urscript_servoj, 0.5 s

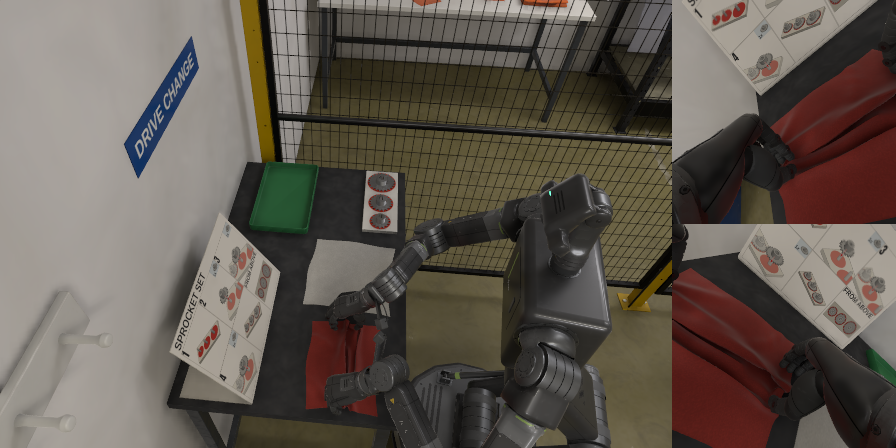R joints 52 9 -64 100 19 -90 57, 470 53 866, 0 0 -100, 98 20 1, 46, tips 15 17 124, 21 78 125, 4 78 126, -12 79 121, -27 81 109. L joints 25 48 -32 125 23 -89 56, 435 258 865, 2 1 -100, -98 -21 -2, 4, tips 15 -28 124, 21 -45 124, 4 -50 125, -12 -47 122, -27 -49 109. Torso joints 294. Base. Camera 335 728 2073, 16 -65 -75, -97 -26 1
servoj([0.9087, 0.1628, -1.1248, 1.7442, 0.3293, -1.5768, 0.9907]) # right
rq_move(133) # right
set_thumb([0.015, 0.017, 0.124]) # right
set_index([0.021, 0.078, 0.125]) # right
set_middle([0.004, 0.078, 0.126]) # right
set_ring([-0.012, 0.079, 0.121]) # right
set_little([-0.027, 0.081, 0.109]) # right
servoj([0.4365, 0.8321, -0.5612, 2.1870, 0.4005, -1.5535, 0.9791]) # left
rq_move(244) # left
set_thumb([0.015, -0.028, 0.124]) # left
set_index([0.021, -0.045, 0.124]) # left
set_middle([0.004, -0.050, 0.125]) # left
set_ring([-0.012, -0.047, 0.122]) # left
set_little([-0.027, -0.049, 0.109]) # left
set_torso([0.294])
set_base([0.000, 0.000, 0.0000])

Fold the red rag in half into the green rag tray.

servoj([0.9039, 0.1634, -1.1277, 1.7369, 0.3243, -1.5664, 0.9906]) # right
rq_move(162) # right
set_thumb([0.015, 0.025, 0.124]) # right
set_index([0.021, 0.069, 0.126]) # right
set_middle([0.004, 0.070, 0.125]) # right
set_ring([-0.012, 0.071, 0.121]) # right
set_little([-0.027, 0.074, 0.109]) # right
servoj([0.4315, 0.8328, -0.5626, 2.1853, 0.4009, -1.5517, 0.9805]) # left
rq_move(243) # left
set_index([0.020, -0.045, 0.124]) # left
set_middle([0.004, -0.049, 0.125]) # left
set_base([0.000, 0.000, 0.0001])
